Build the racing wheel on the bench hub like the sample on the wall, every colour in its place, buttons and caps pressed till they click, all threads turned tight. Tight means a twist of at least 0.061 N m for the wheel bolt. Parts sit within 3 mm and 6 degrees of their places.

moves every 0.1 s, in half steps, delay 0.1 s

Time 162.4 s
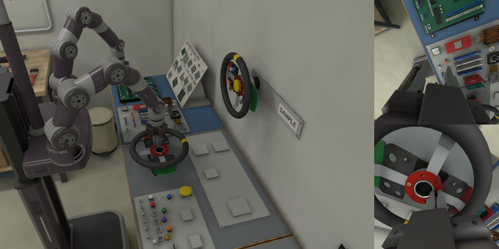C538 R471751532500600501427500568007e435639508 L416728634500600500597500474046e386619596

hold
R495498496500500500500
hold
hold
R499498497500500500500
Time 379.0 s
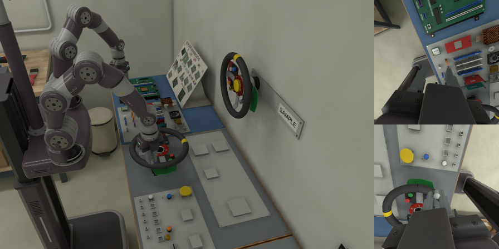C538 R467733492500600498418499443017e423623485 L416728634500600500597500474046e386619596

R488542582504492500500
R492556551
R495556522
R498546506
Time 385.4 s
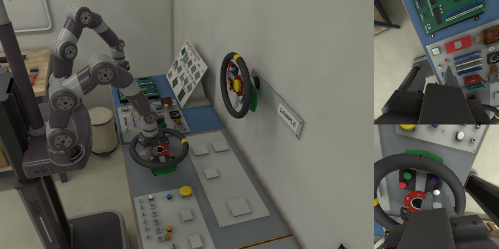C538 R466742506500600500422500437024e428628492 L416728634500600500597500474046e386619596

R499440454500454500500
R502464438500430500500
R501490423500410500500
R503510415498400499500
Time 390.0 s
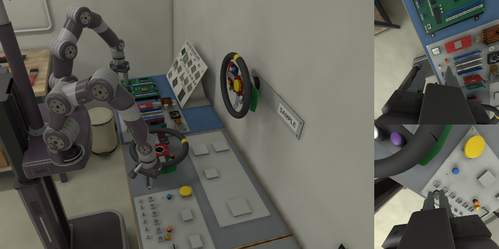C538 R467747471501600500591499458016e430628474 L416728634500600500597500474046e386619596

R510432597501486503500
R513462616502484501500
R514486629502484501500
R514500635502484501500
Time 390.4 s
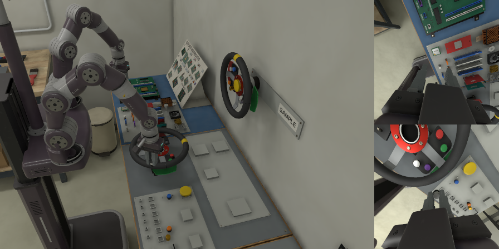C538 R469735488500600499594499466016e426624482 L416728634500600500597500474046e386619596

R514504635504484502500
R512506635504484500500
R512508635503484499500
R512508635503484499500
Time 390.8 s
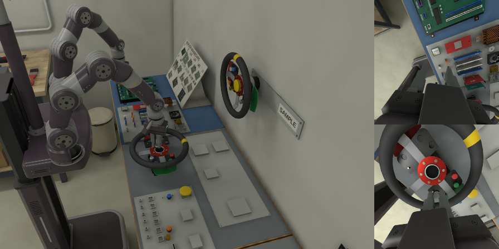C538 R472736516500600499597500476016e429628496 L416728634500600500597500474046e386619596

R512516624504486500500
R509530603504488502500
R507544572503492499500
R503550540503496499500
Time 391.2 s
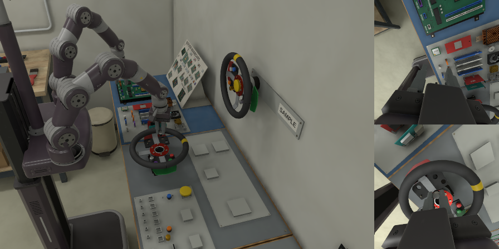C538 R475741543499600499599501487016e434639512 L416728634500600500597500474046e386619596

R499542517
R498528504
R498512499
hold
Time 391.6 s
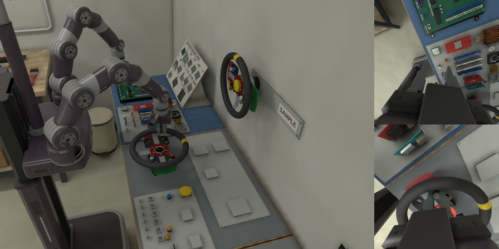C538 R476748546500600500599500488016e436644515 L416728634500600500597500474046e386619596

R499500497
R499500497
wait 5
R500498496
R503500493
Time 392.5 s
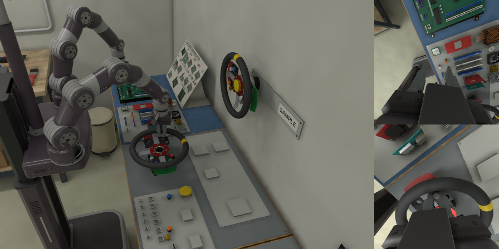C538 R476749547500600500599500488016e436644515 L416728634500600500597500474046e386619596

R503502493
R500504496
R499506497
R498506499
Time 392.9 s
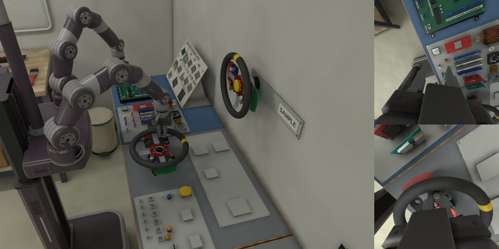C538 R476750546500600500599500488016e437645515 L416728634500600500597500474046e386619596

R499504497
hold
hold
hold
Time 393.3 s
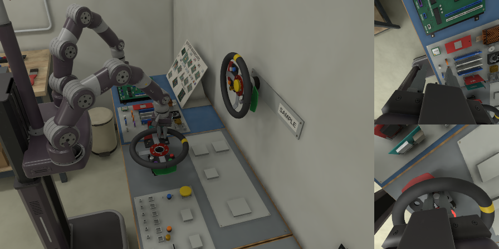C538 R476751546500600500599500488016e437645515 L416728634500600500597500474046e386619596

hold
R498504499
R499510497
R499512497
R499514497
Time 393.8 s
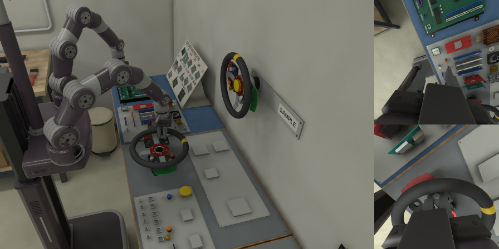C538 R476751546500600500599500488016e438646515 L416728634500600500597500474046e386619596

R499520497
R499524497
hold
R499520497
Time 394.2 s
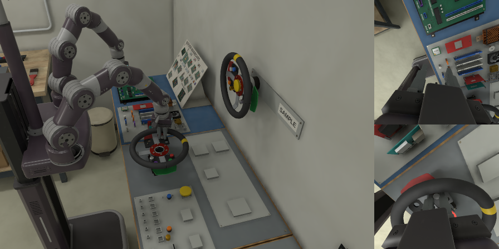C538 R476752546500600500599500488017e438646516 L415728634500600500597499474046e386619597

R499510497
R499502497
R499498497
R499494497
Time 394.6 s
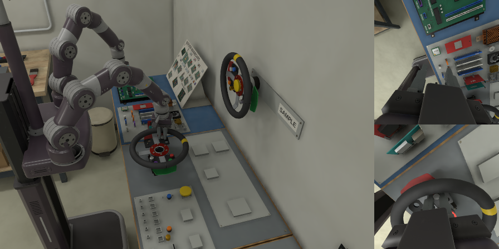C538 R476752546500600500599500488017e438646516 L416728634500600500597500474046e386620596

hold
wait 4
R499498497
hold
hold
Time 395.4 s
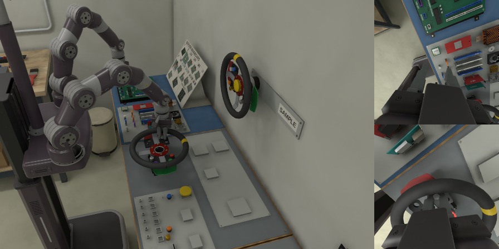C538 R476752546500600500599500488017e438646515 L416728634500600500597500474046e386619596

hold
hold
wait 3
R499498497500500500510
R499496497500500500507
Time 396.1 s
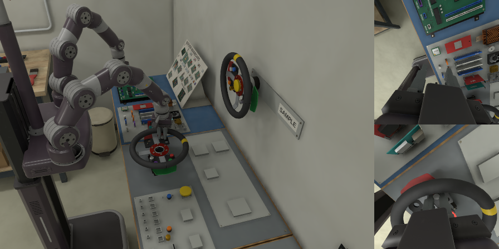C538 R476752546500600500599500488027e438646515 L416728634500600500597500474046e386619596

R497494497
hold
hold
hold
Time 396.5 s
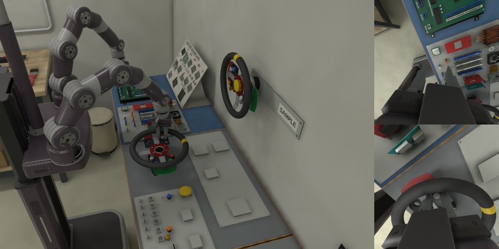C538 R476751546500600500599500488024e437646515 L416728634500600500597500474046e386619596

R499496497
R499488497
R500474494
R501456481
R503444460500498500500
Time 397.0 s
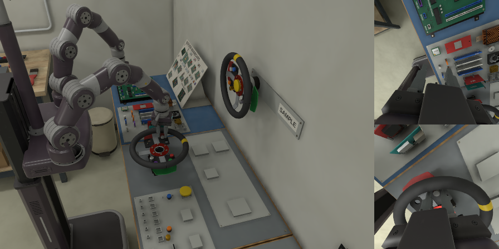C538 R476748545500600500599500488024e437644515 L416728634500600500597500474046e386619596

R505448429
R507460404
R511478383
R514490372498500499500
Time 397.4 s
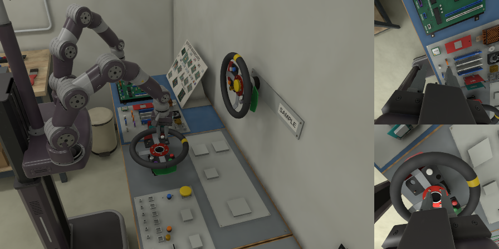C538 R478738527500600501599500489024e434634502 L416728634500600499597500474046e386619596

R514496367
R512496366
R514496367
R514498367
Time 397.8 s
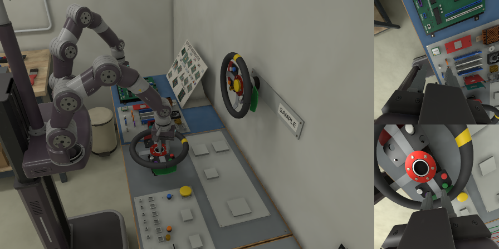C538 R481738500500600501599500489024e434630488 L416728634500600499597500474046e386619596

R511504368498498499500
R513510369
R513522369
R512532371
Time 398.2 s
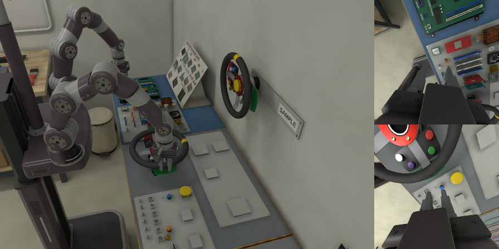C538 R483740473500600501599500490024e437631474 L416728634500600500597500474046e386619596

R510542375
R512546377
R512548377
R510550381496500498500
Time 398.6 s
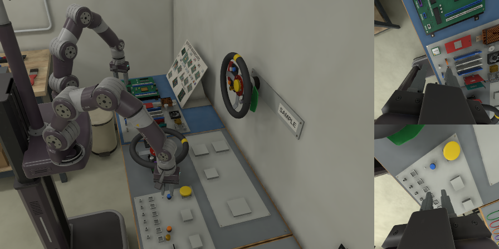C538 R486749448499600501599501490024e443639460 L416728634500600500597500474046e386619596

R508554395
R506554416
R503552445
R502544468
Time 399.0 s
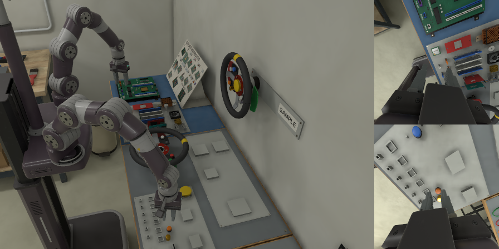C538 R487760430499600501599501490024e447650449 L416728634500600500597500474046e386619596

R501530487
R500516496
hold
hold
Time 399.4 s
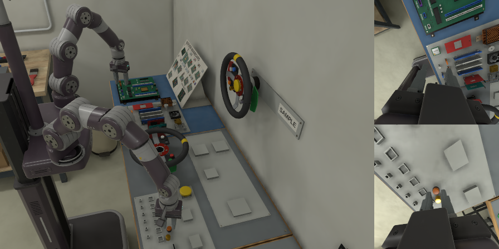C538 R488765429500600500599500490024e448653448 L416728634500600500597500474046e386619596

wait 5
R497498501
R497498503
hold
hold
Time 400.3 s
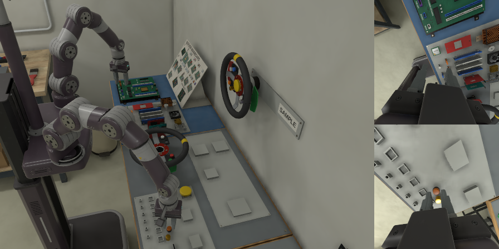C538 R487765429500600500599500490024e448653448 L416728634500600500597500474046e386619596

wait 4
R497504501500498500506
R497510501
R497516501
R497518501
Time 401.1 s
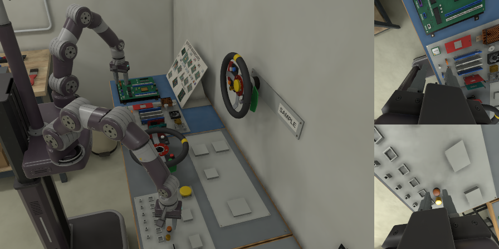C538 R487767429500600500600500491030e449655448 L416728634500600500597500474046e386619596

R497516501
R498508499
R498502499
hold
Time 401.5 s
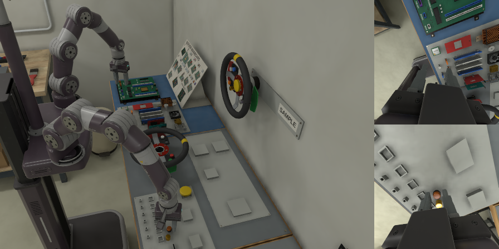C538 R487769429500600500600500491030e450657447 L416728634500600500597500474046e386619596

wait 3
R497498501501502498470
hold
R498498499500500500500
hold
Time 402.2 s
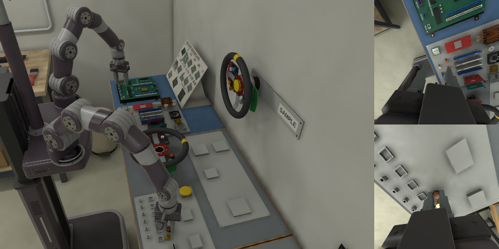C538 R487769429500600500599500490016e449657447 L416728634500600500597500474046e386619596

R500492500
R497482501
R497460503
R495432507
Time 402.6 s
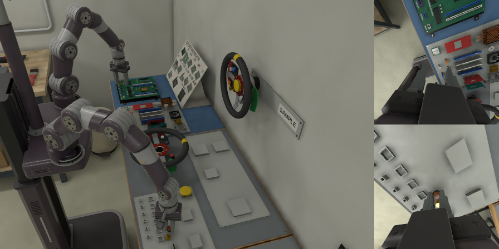C538 R487767429500600500600500490016e448654448 L416728634500600500597500474046e386619596

R493412521500496500500
R485404546502492501500
R480412574502486501500
R473430602501480503500
